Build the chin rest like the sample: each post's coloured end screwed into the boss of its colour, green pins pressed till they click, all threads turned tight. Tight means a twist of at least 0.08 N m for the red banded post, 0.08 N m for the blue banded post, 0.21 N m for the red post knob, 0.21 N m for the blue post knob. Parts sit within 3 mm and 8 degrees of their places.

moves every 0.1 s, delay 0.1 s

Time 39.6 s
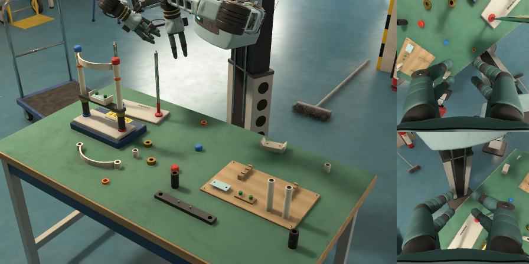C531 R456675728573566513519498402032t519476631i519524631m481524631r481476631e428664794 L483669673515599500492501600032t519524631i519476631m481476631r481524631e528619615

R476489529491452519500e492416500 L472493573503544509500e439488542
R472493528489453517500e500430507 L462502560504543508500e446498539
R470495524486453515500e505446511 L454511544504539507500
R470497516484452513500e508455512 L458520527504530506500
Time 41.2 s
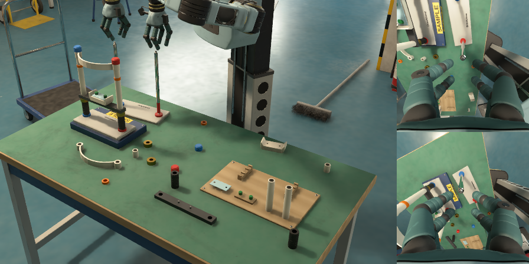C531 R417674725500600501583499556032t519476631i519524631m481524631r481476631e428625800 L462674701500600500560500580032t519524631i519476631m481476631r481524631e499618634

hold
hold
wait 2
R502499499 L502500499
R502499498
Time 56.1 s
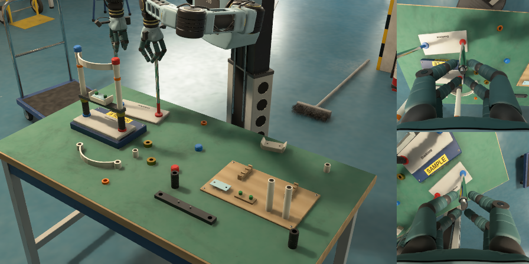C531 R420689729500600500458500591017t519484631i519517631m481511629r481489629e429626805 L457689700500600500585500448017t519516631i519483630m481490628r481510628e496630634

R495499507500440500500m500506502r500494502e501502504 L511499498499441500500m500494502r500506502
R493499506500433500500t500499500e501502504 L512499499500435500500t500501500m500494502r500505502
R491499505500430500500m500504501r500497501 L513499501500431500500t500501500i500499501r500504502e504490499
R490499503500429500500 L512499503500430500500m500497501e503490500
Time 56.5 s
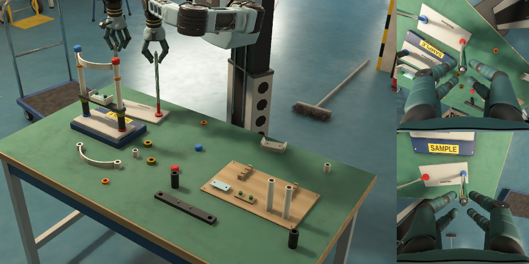C531 R417689732500600500411500545020t519482631i519518631m481516630r481484631e430626806 L460689699500600500600500510019t519518631i519482630m481484630r481516630e497628633

R490499500500428500500r500498500 L511499505500430500500e502488502
R490499498500428500500 L510500507500430500500r500501500
R491499496500428500500 L508499508500430500500r500501500
R492499494500428500500 L506499510500430500500
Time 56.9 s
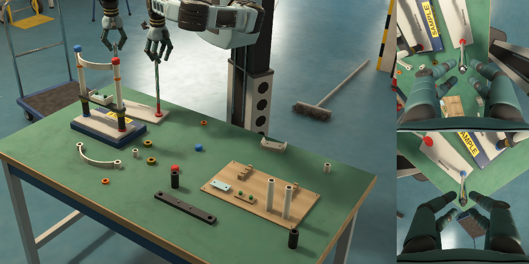C531 R414689732500600500406500466020t519482631i519518631m481518631r481482631e429628806 L463689701500600500563500578021t519518631i519481631m481482631r481518631e498624633

R493499492500428500500e496502490 L505499511500430500500
R495500490500428500500e496500489 L503500511500430500500
R497499489500428500500m500501500e496500488 L500500511500430500500
R500499489500428500500e496501488 L498500510500429500500
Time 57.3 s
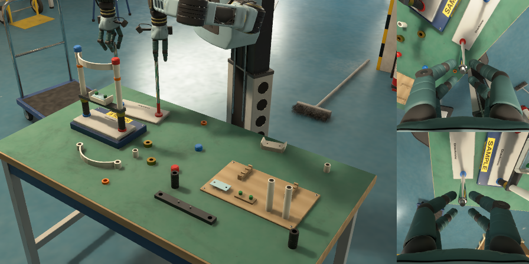C531 R411689729500600501460501408020t519482631i519518631m481518631r481481631e428629804 L464689704500600500489500599021t519518631i519481631m481482631r481518631e497621636

R502499488500428500500e496502488 L496499509500429500500
R504499489499428500500e497502490 L494499508499430500500e496486514
R506500489499428500500e497502491 L492499506500430500500e497486514
R508499491500428500500e497502492 L491499504500430500500e498486513
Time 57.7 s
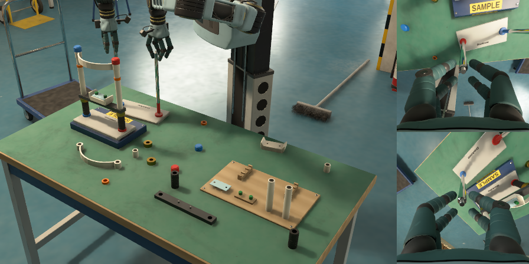C531 R411689726500600500540500408020t519482631i519518631m481519631r481481631e427629800 L462689707501600500421500561021t519518631i519481631m481482631r481518631e495617640

R510499492500428500500e498501493 L491499502500430500500
R511499494500429500500 L491500500500430500500
R512500496500429500500 L490499498500430500500
R513499498500429500500 L491499496499430500500
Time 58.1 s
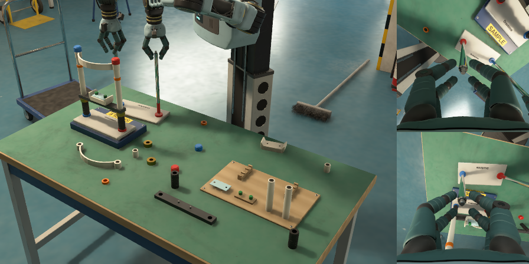C531 R414689723500600500594500466020t519482631i519518631m481519631r481481631e426630798 L459689708501600500401501486021t519518631i519481631m481482631r481518631e495612644

R513499500500428500500e500501501 L492499494499430500500
R512499503500428500500 L493499492499430500500
R511499505500428500500 L495500491500430500500
R510499507500430500500 L497499490500431501500
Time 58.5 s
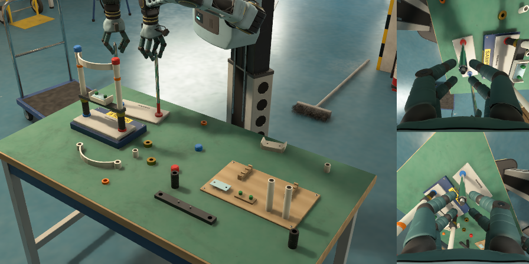C531 R417688723500600500589500545020t519482631i519518631m481519631r481481631e426631799 L456688706501600500441500419021t519518631i519481631m481482631r481518631e496608647

R509499508500433500500e502503508 L499499490500435501500
R507499507500447500500 L500499491500448500500e507485506
R504500504500467500500 L501499494500468500500e504490505
L501500497500485500500
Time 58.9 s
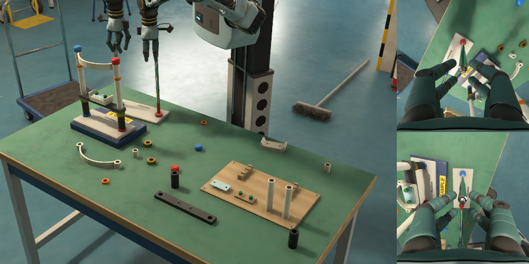C531 R420688726500600500539500592020t519482631i519518631m481519631r481481631e427632801 L455688703500600500506500400021t519518631i519481631m481482631r481518631e498603648

R501500500
hold
hold
R502499500500502500500t500505500i500495500m500496500r500504500 L502499500500502500500t500495500i500506500m500504500r500495500
R502499500500503500500 L502499501500504500500
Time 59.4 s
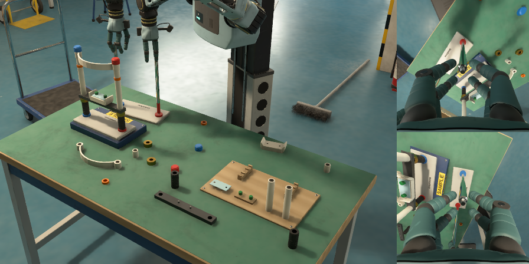C531 R420689726500600500532500595020t519482631i519518631m481519631r481481631e427632802 L455689703501600500514500401021t519518631i519481631m481482631r481518631e499602649

R501499499500505500500t500505500i500495500m500496500r500504500 L502499501500505500500t500495500i500506500m500504500r500495500
R501499498501508500500t500503500i500497500m500496500r500504500 L501499501500508501500t500497500m500504500r500496500
R500499496501522500500t500501499i500498499m500499500r500501500 L501500503500521501500t500494498i500510496m500508497r500491497
R498499495500538500500t500507497i500489496m500492497r500509497 L502500506500537501500t500488495i500519491m500516493r500483492
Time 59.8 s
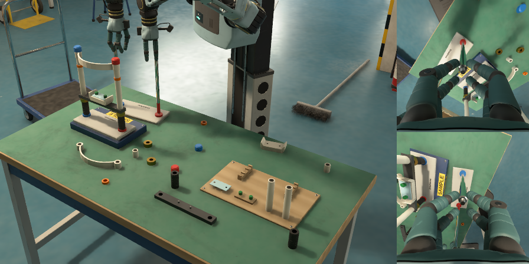C531 R420688726500600500536500593011t519486631i519514631m481514631r481486631e427632802 L455688703500600500508500400011t519514631i519486632m481486631r481513631e499602649

R496500493500554500500t500512495i500481491m500484493r500516493 L503500508500553500500t500487494i500520490m500516492r500483491
R494500493500564501500t500513494i500480490m500483491r500517491e498498491 L505499510500562500500t500490495i500516492m500509495r500491495
R492499494500569501500t500513494m500488494r500512494e499495493 L507500509500567500500t500492496i500514493m500506497r500494497
R491499496500571501500t500512495i500482492m500491496r500509496e499496493 L509500509500569500500i500514494m500505498r500495498
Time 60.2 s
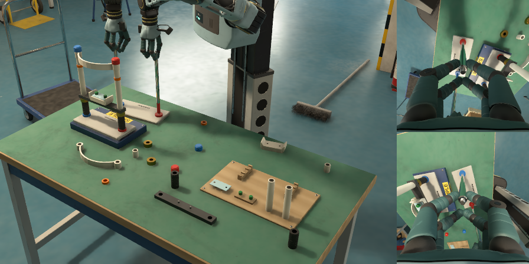C531 R418689724500600500578499563008t519488630i519512631m481506628r481495628e426632799 L455689705500600500459500409008t519512630i519488631m481494628r481505628e497606648

R490499499500572500500i500483492r500508496e499498495 L510499507500570500500m500506497r500494497
R490499501500572500500m500492496e500496498 L512499505500570500500t500490496i500516493m500508496r500492496
R490499503500572500500t500511496i500483493m500492497 L512499503500570500500i500517492m500509496
R492499505501571501500 L513499501500570500500r500491495
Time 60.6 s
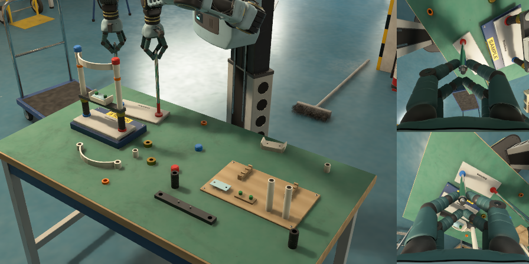C531 R415689723500600500599500487008t518488630i519512631m481506628r481494628e426630798 L458689708500600500406500465008t519513630i519488631m481493628r481505628e495610645

R493499507501571501500i500484493m500493497r500507497 L513499499500570500500
R494499509501572501500t501510496i500485493e502497506 L512500496500570500500
R496500510500572500500m500494497r500506497e502498506 L511499494500571500500
R499499511500572500500t501509497i500486494m500495498r500505498e503497508 L510499492500571500500
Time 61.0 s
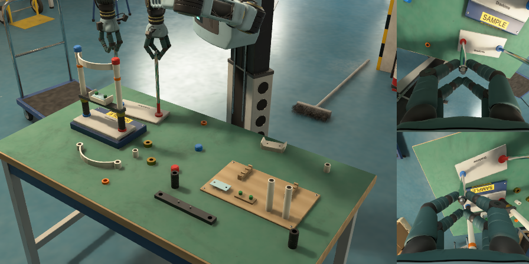C531 R411689725500600501559500419008t518487631i519512631m481506628r481494628e427630799 L461689708500600500409500542008t519513630i519488631m481493628r481505628e495615642

R502499512500572500500t500509497i500487495m500496498r500504498e503499509 L508499491500570500500
R504499512500572500500e503499508 L507499490500570500500
R506500511500572500500t500508497i499488495m500497498e503499508 L505499489500570500500
R508500510500572500500m500497499r500503499e503498507 L503499489500570500500
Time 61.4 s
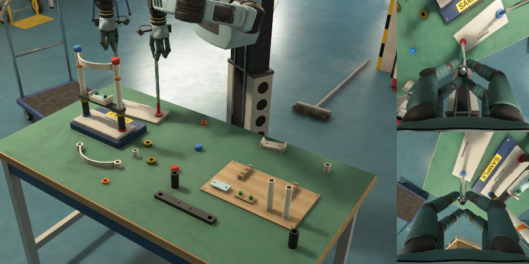C531 R410689728500600500481500402008t518488631i519512631m481506628r481494628e428629803 L464689705500600500467500594008t519513630i519488631m481493628r481505628e496619637

R510500508501571500500t500507497i499489495m500498499r500502499e503498508 L500499489500570500500
R512499507501571500500i499489495e503497507 L498499489500570500500
R513499504501572501500i499489496e502498504 L496500490500571500500
R514500502500572501500i499488496e502497503 L494500492500571500500
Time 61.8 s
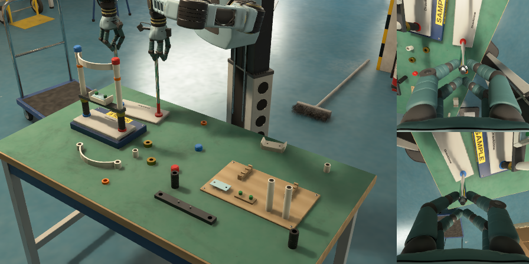C531 R413689732500600500416500446009t518488631i519513631m481507628r481493628e429628806 L463689702500600500544500590008t519512630i519488631m481493628r481505628e497623634

R514500500500572501500i499487495m500497499r500504499e501497500 L493499494500571500500
R513500498500572500500i499487494r500504498e500496498 L492499495500570500500
R512500495500572500500i499487494e499496496 L491500497500570500500
R512500493500571500500i499487495e498496492 L491500499500570500500
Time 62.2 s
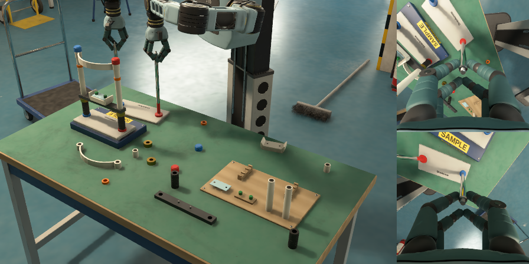C531 R416689732500600500403500525008t518488631i519513631m481507628r481494628e430627807 L461689699500600499595500530008t519512630i519488631m481493628r481505628e497627633

R510499492500568500500e498496492 L491499501500567500500
R508499491500562500500t501508497i499487495m500495498r500504498e498495491 L492499503501561500500
R505500493500543500500i499487494 L495500502500543500500
R503500496500524500500i499487494
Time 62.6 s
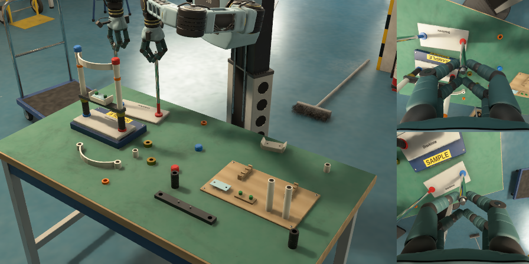C531 R419689730500600500448500586008t518488631i519512631m481507628r481494628e429626805 L457689700500600500590500456008t519512630i519488631m481493628r481505628e496629634

Ri498487494m500496498 L500499500500509500500
Ri498487495 L501499500
Rt500506499i498491497m500499500r500501500
Rt500503499i498494498m500503501r500497501
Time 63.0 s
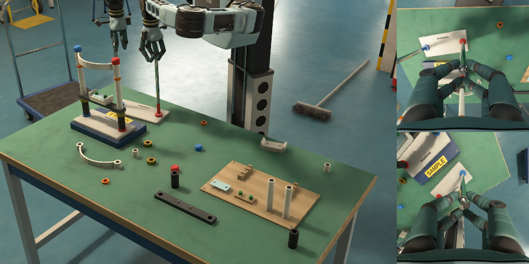C531 R420689729500600500468500595008t519488631i519512631m481507628r481494628e429625804 L456689700500600500579500439008t519512630i519488631m481493628r481505628e495630634

R501499500500499500500t500502500i499497499m500501501r500499501 L502499499500499500500t500495498i500509497m500504498r500496498
R501500500500497500500t500500499i500499500m500499500r500501500 L502499499500497500500t501500500i500501500m500499500r500499500
R501500500500496500500t500498499i500502499m500501499r500499499 L502499499500496500500t500502500i500498500m500498500r500502500
R501500500500495500500t500496499i500504499m500503499r500497499 L502500499500495500500t500504500i500496500m500496500r500504500
R500499502500486500500t500496500m500504500r500496500 L503500499500486500500
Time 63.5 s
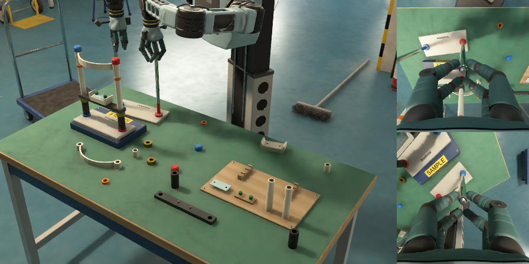C531 R420689729500600500465500594011t518486631i519514631m481508629r481493629e429625804 L457689700500600500581500441011t519514630i519486631m481492628r481506628e495630634

R499499504500470500500i500503500m500503500r500497500 L506500498500471500500t500501500
R497499506500453500500m500505501r500495501 L509499497500454500500t500501500i500498499m500496501r500506501e505493496
R495499507500440500500m500506502r500494502 L511499498500442501500t500501500i500498500m500494502r500507502e505491497
R493499506500433500500r500494502 L512499499500435501500r500507502e505491497
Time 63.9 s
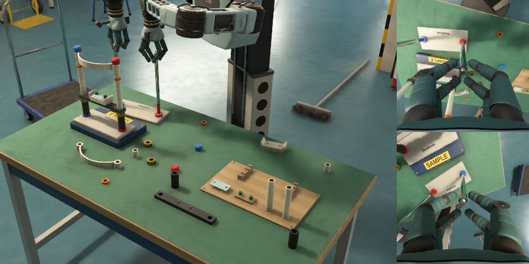C531 R419689730500600500441500581019t518482631i519517630m481512629r481488629e429626805 L458689699500600500593500465017t519516630i519483631m481488628r481510628e496629634

R491499505500430500500m500504502 L512499501500431500500t499501501m500495502r500505502e504491498
R490499502500429500500t500499500r500497501 L512499503500430500500
R490500500500428500500e499502499 L511500505500430500500r500502501
R490500498500428500500m500501500e498502496 L510500507500430500500t500501500
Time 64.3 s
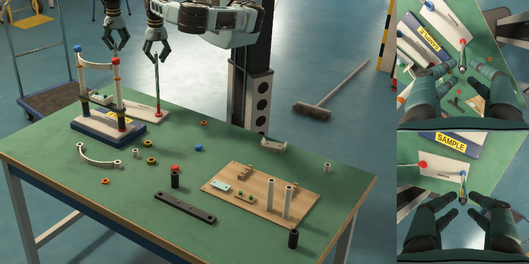C531 R416689732500600500401500517019t518482631i519518631m481517631r481483630e429628807 L461689699500600500592500538020t518518631i519482631m481483630r481517630e498626633

R491499496500428500500m500501500e498500495 L508499508500430500500
R492499494500428500500 L506499509500430501500r500501500
R494499492500428500500 L504499510500430501500
R495499491500428500500 L503500511500430500500e496488510
